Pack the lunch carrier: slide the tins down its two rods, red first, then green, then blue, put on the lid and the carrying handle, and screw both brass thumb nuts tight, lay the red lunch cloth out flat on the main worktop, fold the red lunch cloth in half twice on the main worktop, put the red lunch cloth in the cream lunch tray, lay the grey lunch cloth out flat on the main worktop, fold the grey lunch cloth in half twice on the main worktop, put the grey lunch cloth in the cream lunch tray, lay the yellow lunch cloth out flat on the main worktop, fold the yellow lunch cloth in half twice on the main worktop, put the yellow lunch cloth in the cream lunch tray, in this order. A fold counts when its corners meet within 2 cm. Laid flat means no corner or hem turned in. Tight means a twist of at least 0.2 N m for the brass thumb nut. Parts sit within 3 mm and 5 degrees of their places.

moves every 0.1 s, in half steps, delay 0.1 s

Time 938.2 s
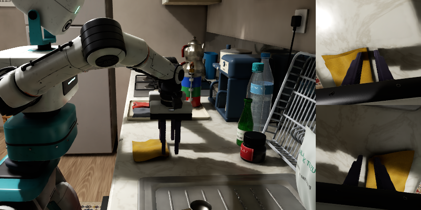C518 R510614465500600507400501497030e472520402 L509614492500600496600500503030e475550562

R498470496502496501500 L500468497498498499500
R498472496503498500503 L500476497498500499503
R499476492504498498500 L498482496497500500500
R496480489508496496504 L498482493496498499504
R494482485508496496500 L498484493497498497500
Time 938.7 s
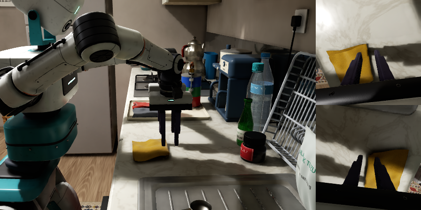C518 R510606463501600508400501495030e469517398 L508606492501600495600499504033e475546562

R494480482508496496500 L495484493497500497500
R491482480508496496500 L493486492497500497500
R489482476508498496503 L495488491497498497503
R489484473508498496500 L493488489496498499500
R488486470508496496500 L492490488496500499500
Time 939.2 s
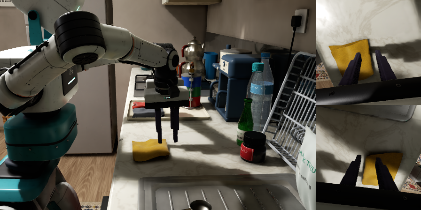C518 R508601458505598517401506492037e463517387 L507602489503600492600497505037e474544563

R485488467507496498500 L490492487496500499500
R483490463507496498504 L489492486497498497504
R483492461508498496500 L489494486497498497500
R482496459508498496500 L488496483496500499500
R484498466505498497500 L491498485496500499500
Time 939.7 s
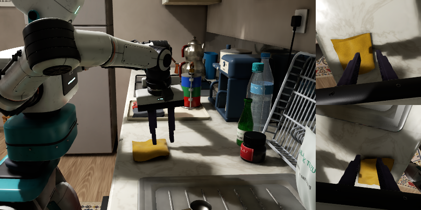C518 R504598449508597525401511489041e453520373 L504600486505599488600495507041e474544563

R489498476503498500500 L493500489
R494500488500498500500 L495500496498500499500
hold
R500500500500500500500
hold
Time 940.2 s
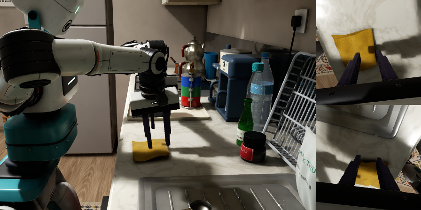C518 R501597443509596527402513488041e448524367 L503600483506599486600495506041e474544563

hold
hold
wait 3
R503500500500494500500 L495498503500494500500
R507498501497488500504 L488496506502486501497
R509496502494482501500 L480494509500480503500
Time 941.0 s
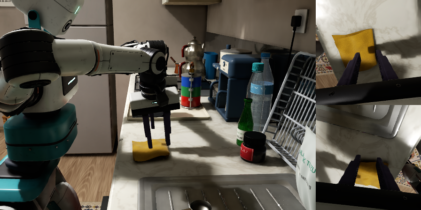C518 R502597443508596528402513486041e448524367 L502600484506599486600495508041e474544563

R510496503494478501506 L474494513499474504500
R512498507496474499500 L473494511500472503500e494486513
R512498507496474499508 L474496510502472504500
R509498508493474499500 L474496507501470506494
R510498510493474499500 L474498507501470506492
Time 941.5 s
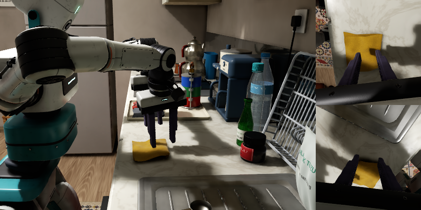C518 R505596444503597524407511465049e453523372 L496598486507599488595497532038e473541567

R508498512496474499500e518490525 L477498507502472504500
R507500511496476499504 L478498505500472503497
R507500511496476499500 L479498504500472503500
R507500513494474501500 L479498504501472506500
R504500514493474499500 L480500502501472506500
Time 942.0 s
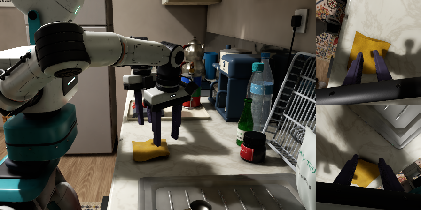C518 R507596447498598519418509443053e459521378 L489597488507599490582500557027e472540568

R503500515496474499505 L483500502500472503495
R502500517497474500500 L483500499502472504500
R499502520497472500503 L483502496502472504500e500486487
R501502524497472500500 L484504495503472503500
R500504526497472500503 L482504493502472504496
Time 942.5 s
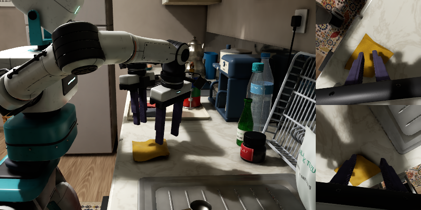C518 R507596452493599514436506424061e464521385 L484597488505600493564502577022e472538567

R500504528497472500500 L483506489502472504500
R499504530497472500503 L484506487502470504497
R498506532499472502500 L484506487502470504500
R499508533499472502503 L486508486503472503500
R499508533497472500500 L487510484503472503500
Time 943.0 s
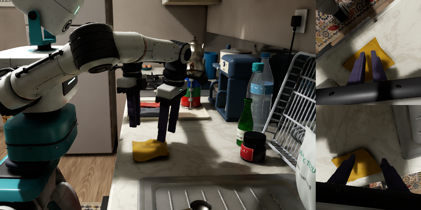C518 R507597460489599509459504409067e470522394 L480599485503600497540502592015e473536562

R499508533497472500503 L487510484500472503496
R498508534497472500500 L490512487500472503500
R498510532497472500503 L490514487502472504500
R497512529499474502500 L494512488502472504500
R496512527499476502500 L497514487500474503500
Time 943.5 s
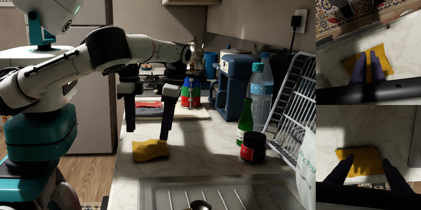C518 R507600469487599503485501401076e475524405 L477602481501600500514500599011e474536557

R496518527500482500500 L499520489500480503500
R494524526500486500500 L499524492500484503497e503506487
R494530523499490502500 L499530492500486503500e503510490
R495534522500490503500 L499534492499488502500e503512493
R495532519502492501500 L501530493499490502500
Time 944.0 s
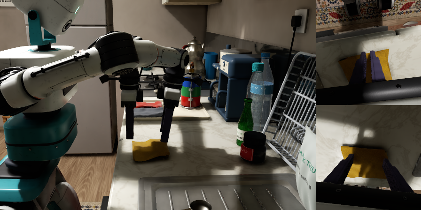C518 R505605476485599499501500400076e478527412 L476608478498600500495499600011e475538553

R496524512500494500500 L499522494499492502500
L500512497
R499502502 L500504500
R500500500
hold
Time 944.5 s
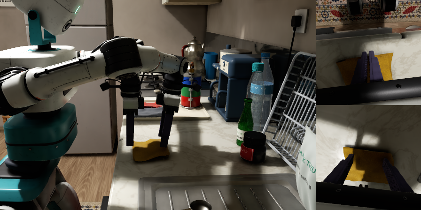C518 R504611479484599499506500400076e479530415 L476613477497600500489500599006e475540552

hold
R500502500
R500506500
R500510500
R500510500
R500512500
R499512502
